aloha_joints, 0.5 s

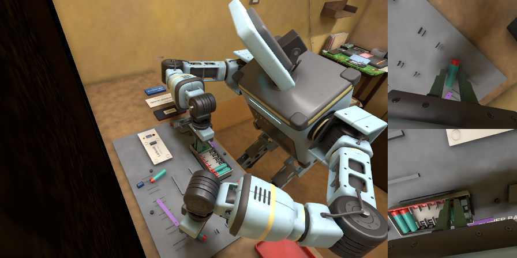R joints 127 24 -83 113 95 -97 88, 434 -56 865, 0 0 -100, 2 -100 0, 8. L joints 133 36 -94 84 -84 91 -14, 600 215 860, 1 0 -100, 88 48 1, 28. Torso joints 286. Base. Camera 754 408 1483, -39 -62 -68, -87 49 5
[2.313, 0.621, -1.645, 1.458, -1.468, 1.589, -0.240, 0.25, 2.212, 0.417, -1.452, 1.966, 1.656, -1.685, 1.533, 0.07, 0.286, 0.000, 0.000, 0.000]

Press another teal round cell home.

[2.292, 0.626, -1.648, 1.465, -1.483, 1.569, -0.238, 0.25, 2.196, 0.424, -1.458, 1.973, 1.642, -1.672, 1.533, 0.00, 0.286, 0.000, 0.000, 0.000]
